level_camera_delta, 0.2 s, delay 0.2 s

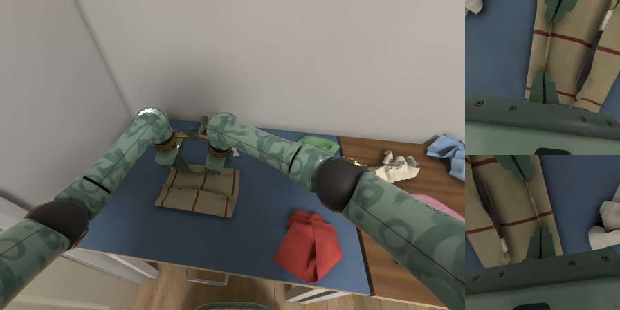R -63 577 388, -20 98 6, 17 -3 98, 2. L -160 578 398, 21 98 -1, -15 2 -99, 2. Base. Head 0 52. Camera 1383, 0 79 62, 100 0 0

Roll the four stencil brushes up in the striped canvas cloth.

R500484497506500499502 L500484498506501499502 B500500500 E500500
